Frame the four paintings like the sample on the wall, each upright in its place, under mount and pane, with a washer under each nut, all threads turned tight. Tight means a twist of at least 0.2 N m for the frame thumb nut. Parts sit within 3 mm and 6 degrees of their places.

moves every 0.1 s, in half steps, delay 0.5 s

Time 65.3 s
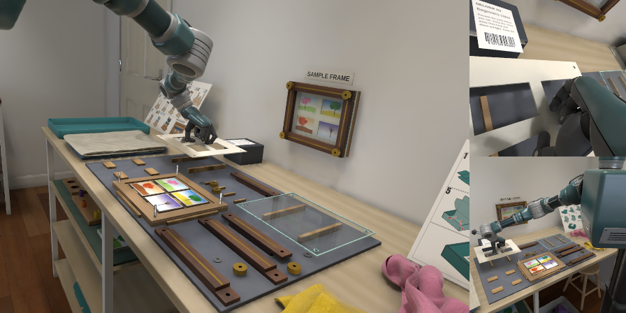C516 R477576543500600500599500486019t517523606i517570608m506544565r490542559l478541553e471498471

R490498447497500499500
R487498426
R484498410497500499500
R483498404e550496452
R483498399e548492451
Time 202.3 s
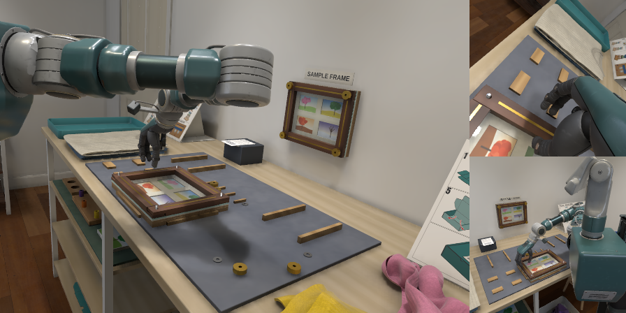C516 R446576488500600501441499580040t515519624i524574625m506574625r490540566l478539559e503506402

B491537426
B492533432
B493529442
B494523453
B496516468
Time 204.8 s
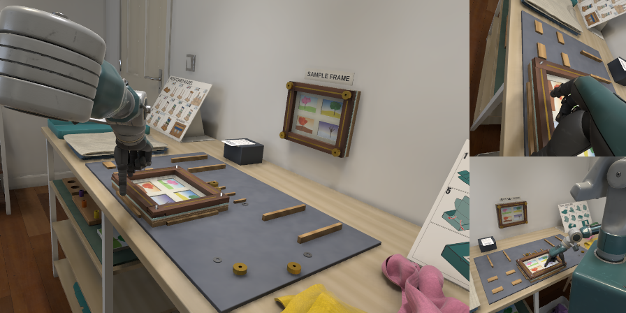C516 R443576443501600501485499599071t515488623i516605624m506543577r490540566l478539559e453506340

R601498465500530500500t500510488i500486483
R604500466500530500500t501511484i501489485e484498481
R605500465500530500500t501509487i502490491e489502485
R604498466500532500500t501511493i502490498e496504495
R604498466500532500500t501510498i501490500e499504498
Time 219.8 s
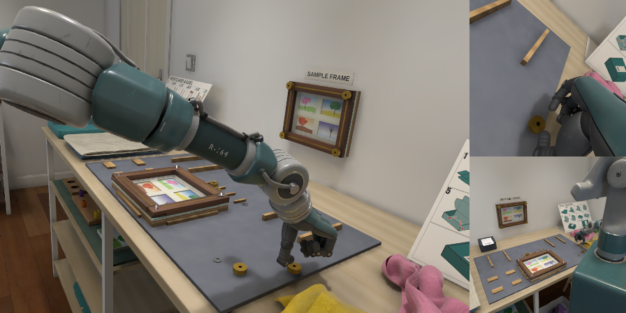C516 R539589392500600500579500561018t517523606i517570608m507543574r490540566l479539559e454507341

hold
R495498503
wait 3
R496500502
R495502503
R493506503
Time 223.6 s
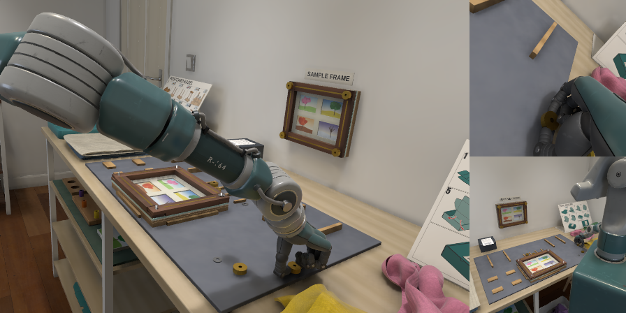C516 R538596393500600500579500561010t517528605i518563607m507543572r490540564l479539558e455508343

R496490500m500500497r499501497l500501498
R496478500
R497460499m500501498l500501499
R496442502t501506497m500501498r500501499l500501499
R490430511
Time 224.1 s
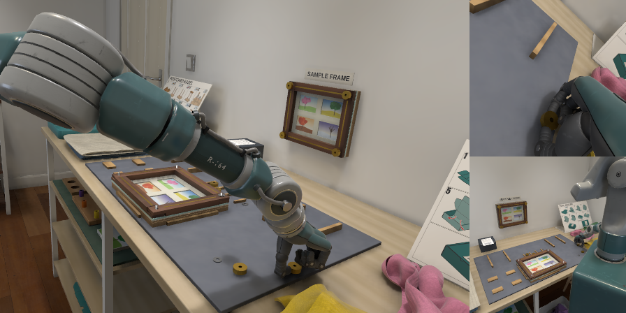C516 R538596393500600500579500561009t517529606i518563608m507543567r491540560l479540554e455508343

R480426527
R464444555m500501499r500501499l500501499
R447472580
R436494599
R434500604501500502500
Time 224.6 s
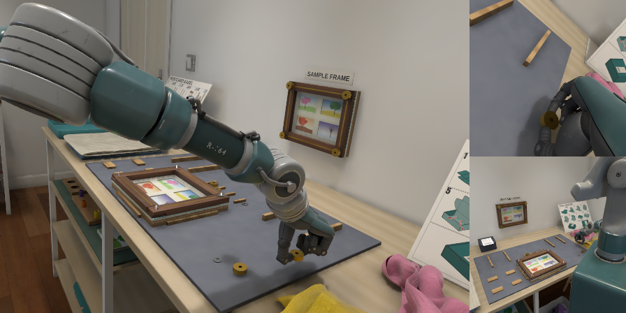C516 R538587393500600500580500561009t518529606i518563608m507544563r490542557l478541552e454506341

R436500603
R435500602
R435498602
R435498602
R434498600
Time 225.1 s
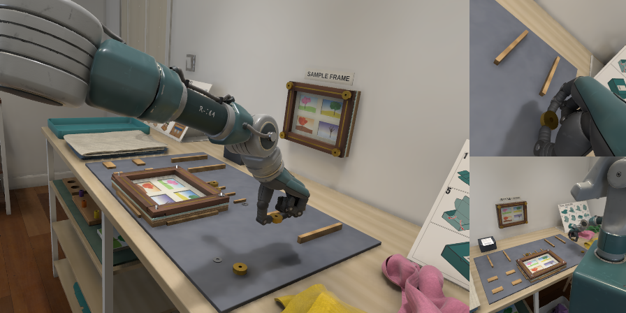C516 R527578410501600500579500561010t518530606i518563608m507545562r490542556l478542551e452502340

R436500599
R445498584
R458498562t499505498r500501500
R474498534
hold
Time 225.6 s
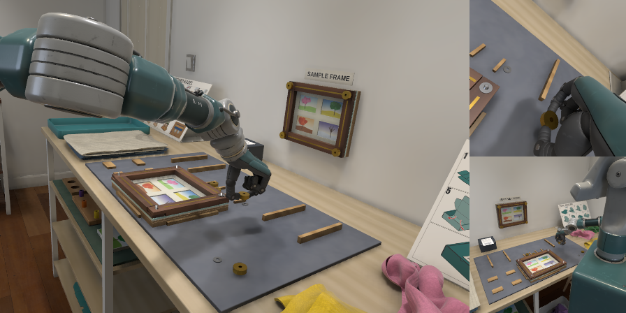C516 R511578437500600500580500561010t518530606i518563608m507545562r490542556l478542551e458506348

R496498502
hold
hold
hold
hold
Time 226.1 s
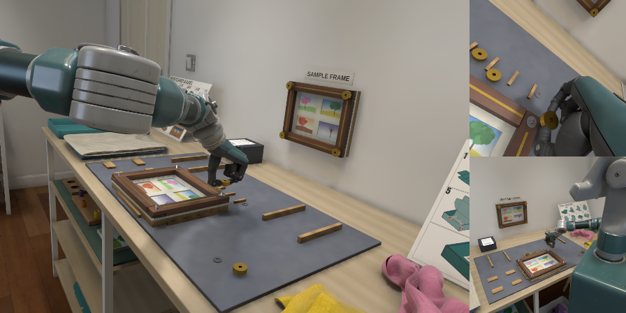C516 R501578453500600500580500561010t518530606i518563608m507545562r490543556l478542551e464513358

R498498496
hold
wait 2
R492512506
R488524512
R490526511
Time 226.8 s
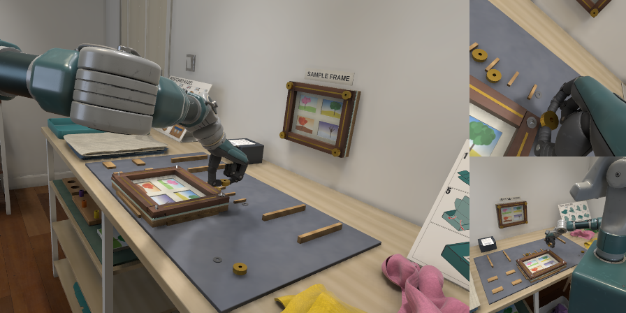C516 R501578453500600500580500561010t517530606i518563608m507545562r490543556l478542551e464513358

R492520506
hold
R496502500
hold
hold
hold
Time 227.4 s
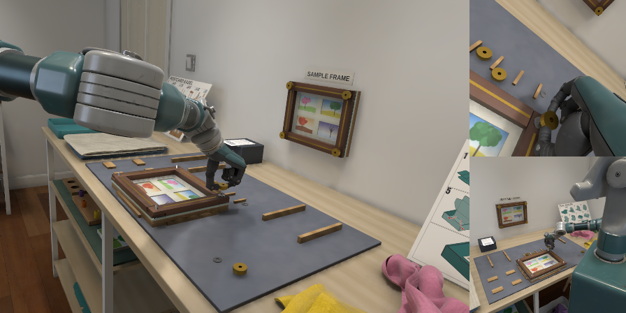C516 R500582455500600500579500561010t517530606i518563608m507545562r490543556l478542551e465514360

R500500500
R500504500
R500506500
R499506498
R499506498
R499506498
R497498499
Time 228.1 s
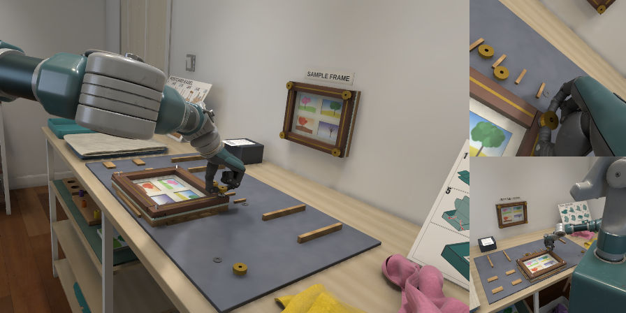C516 R500584455500600500580500561010t517530606i518563608m507545562r490543556l478542551e465515361

R499498498
hold
hold
hold
hold
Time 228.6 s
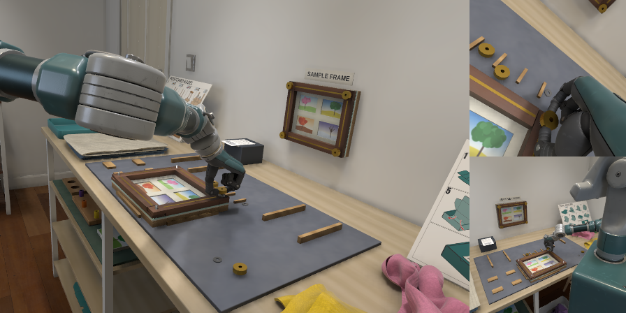C516 R500585455500600501579500561010t517529606i518563608m507545562r490543556l478542551e465515361

Rt499505498
Rt500502499i501497499
Rt500499500i500500501
Ri500501500
Rt500498500i500502500
Rt499498500
Rt499496501i499504500
Rt498490500i498509499m500499505r500498503l500498504
Rt498487503i498514502m500499506r500499503l500499503
Rt497485510i498516510m500500506r500498506l501498506
Rt499487515i499514517m500500506r500500504l500500503
Rt501491513m500499505r500500504l500500503
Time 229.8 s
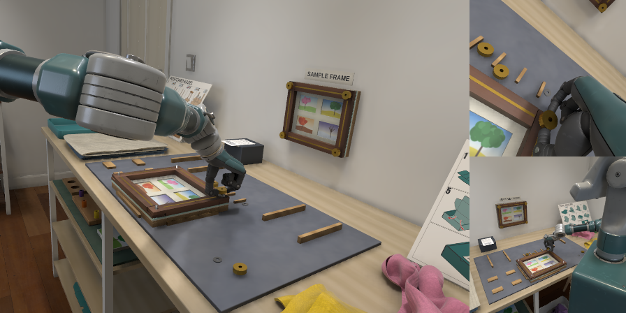C516 R500585455500600500580500561014t517526607i518566608m507545562r490543556l478542551e465515361

Ri500504506m500499504r500500502l500500502
Rt500488503r500500502
Rt501489501i500501500
R495516494t502489500r500499502l501500501
R493506494t504490499
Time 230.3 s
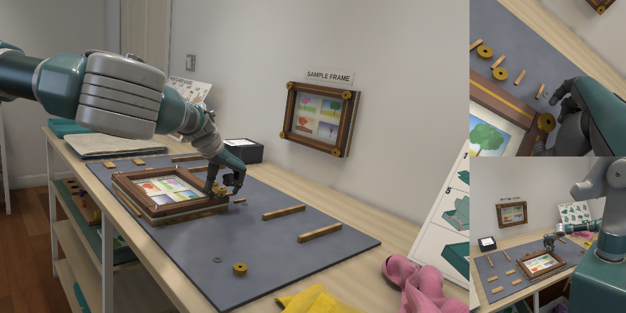C516 R500583456500600501579499561038t514513619i515588623m507544571r490541562l478540556e465515361

R494496496t502491499
R495484498l500499501
R493478499501500497500t499499500
R490482498t498502501m500500501
R488490499t498503501
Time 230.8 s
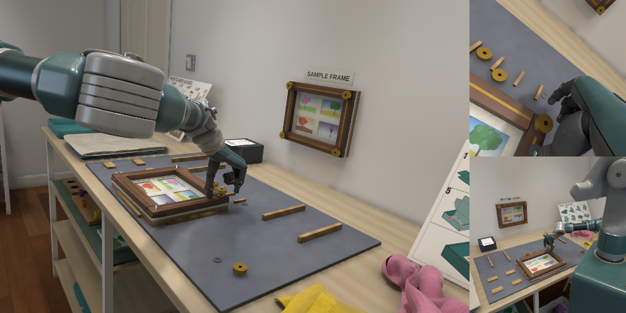C516 R500582455499600500580501561045t516506624i515590625m507544574r490541565l479540559e465515361

R490496498
R491498500
hold
hold
R497498499
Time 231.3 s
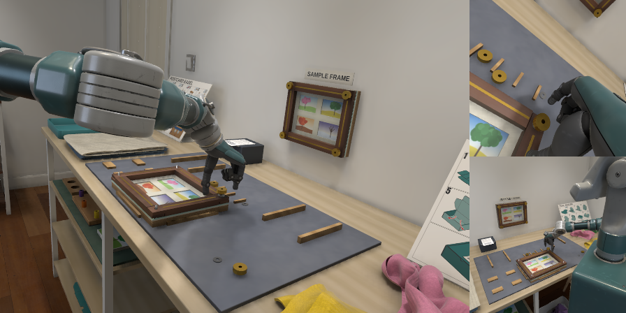C516 R499579455500600500580500561051t516501624i515590625m507544574r490540566l479539560e465514360

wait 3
R487502491
R477506480
R476506467
R482502462
R486500465
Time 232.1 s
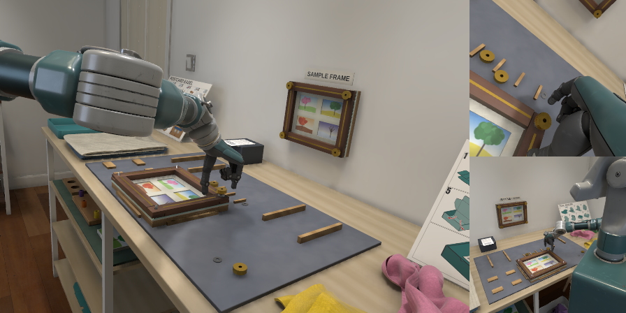C516 R498579455500600500579500561049t515503624i515590625m507544575r490540566l479539560e464514360

R484500472
R479500483i501496501
R474500492i501494501
R471500505
R470498516i502494501
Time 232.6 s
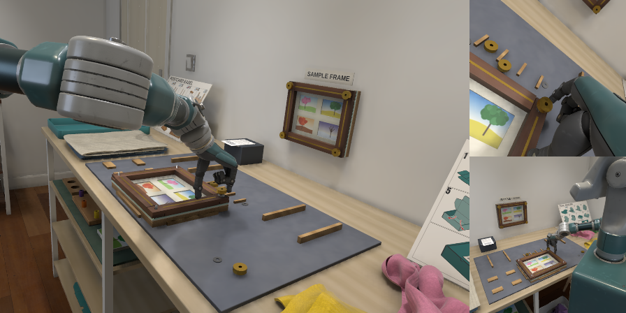C516 R494580449500600500580500561050t515503624i515593625m507544575r490540566l479539560e462511355

R475498527500498500500i503495501
R479498534
R492500535i504503500
R505500529i502506500
R517500516i500505500
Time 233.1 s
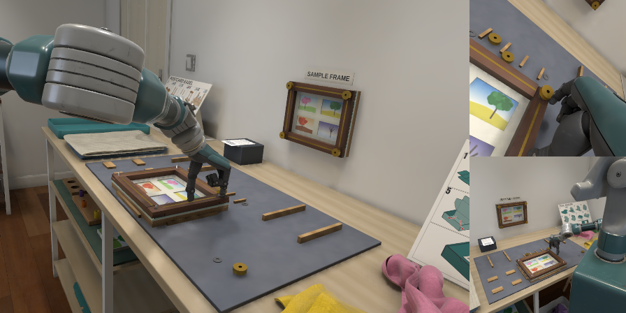C516 R490580445500600500580500560049t515503624i512591625m507544575r490540566l479539560e460508351

R520498506i499505500
R522498494i499503499
R522496485i498503499
R519498475
R514498469
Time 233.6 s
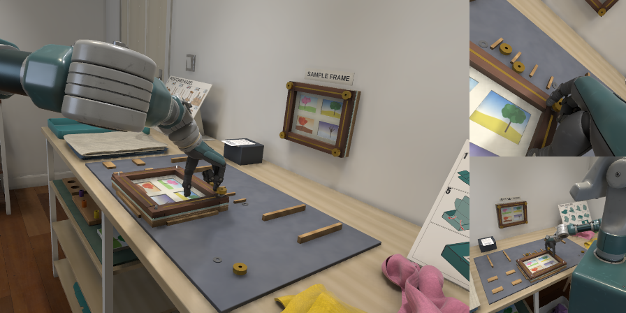C516 R488580453500600500580500561047t515503624i517587626m507544575r490540566l479539560e463512356

R502500468i497496500
R489500472i497494500
R479498483i499495501
R475498494i500496501
R474500506
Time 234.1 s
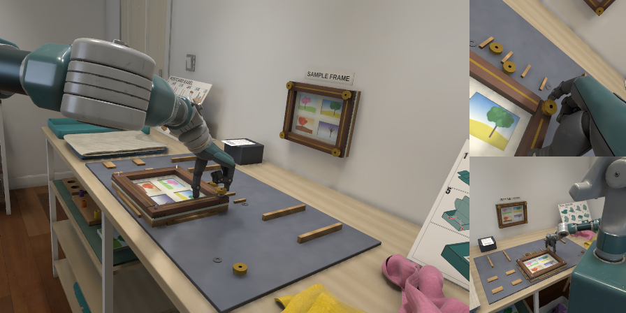C516 R494580450500600500579500561052t515503624i517595625m507544575r490540566l479539560e463511356

R473500513i501498500
R474500524i503498500
R478500533
R490500536i504503500
R505500529i503507500
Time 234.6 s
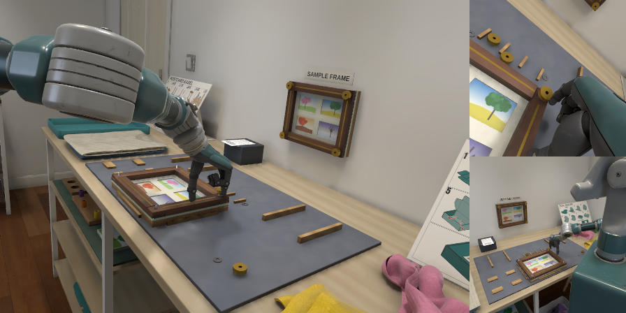C516 R491580445500600500580500560049t515503625i513590625m507544575r490540566l479539560e461508351

R516500519i502508500
R521498508i500506500
R523496493
R522496485
R517498476i498500500
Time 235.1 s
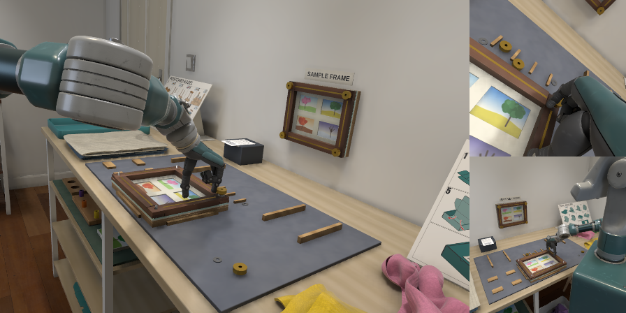C516 R487580451500600500580500560046t515503625i516584625m507544575r490540566l479539560e462511355

R512500470i498498500
R501500469i497496500
R490500474i498494500
R480500485i499495500
R475500494i500495501
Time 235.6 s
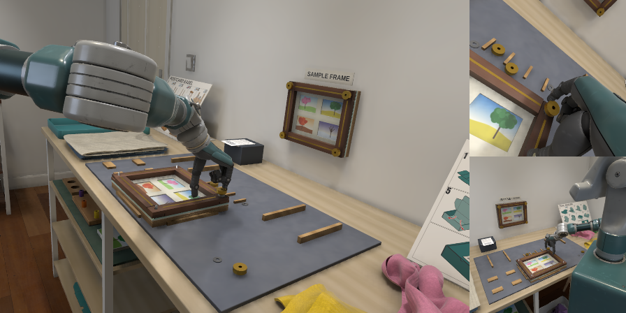C516 R493580452500600500579500561051t515503624i518594625m507544575r490540566l479539560e463512357

R471498505
R471498514
R474500524i503497501
R479500534i504499500
R490498536
